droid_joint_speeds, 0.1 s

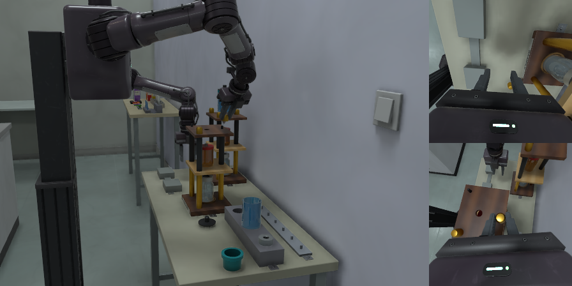R joints 106 25 -119 94 -34 32 -113, 484 46 353, -15 56 -81, 97 24 -1, 22. L joints 19 57 -38 91 -75 -32 14, 402 347 112, 0 0 -100, 100 0 0, 45. Torso joints 860. Base. Camera 56 -1367 602, 26 94 -23, 97 -26 1

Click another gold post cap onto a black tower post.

[-0.05, -0.03, 0.01, 0.01, 0.02, -0.07, 0.01, 0.90, 0.00, 0.00, 0.00, -0.01, 0.00, 0.00, 0.00, 0.59, 0.001, 0.000, 0.000, 0.00]
